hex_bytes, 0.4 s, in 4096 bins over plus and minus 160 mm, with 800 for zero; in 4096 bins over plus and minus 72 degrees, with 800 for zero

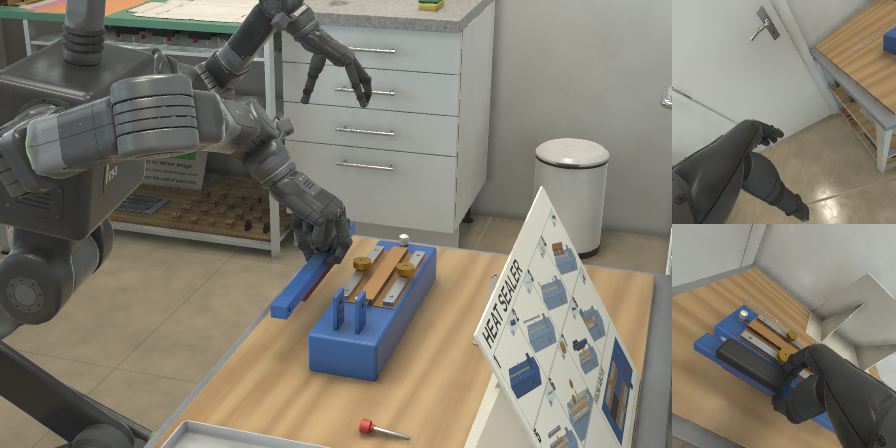R -29 651 1429, 1 100 3, 94 0 -33, 19, tips 15 30 124, 24 63 125, 6 64 125, -10 42 56, -22 42 51. L -8 559 1965, 0 100 0, -98 0 17, 96, tips 15 12 123, 21 -106 124, 4 -106 125, -13 -107 122, -28 -104 102. Base. Camera 753, 0 39 92, 100 1 0

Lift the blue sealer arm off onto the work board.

7CA6D19F17FC80C801F4F800800800800800800800800800800800800800800800800800800800800800000800800800800800800800800800800800800800800800800800800
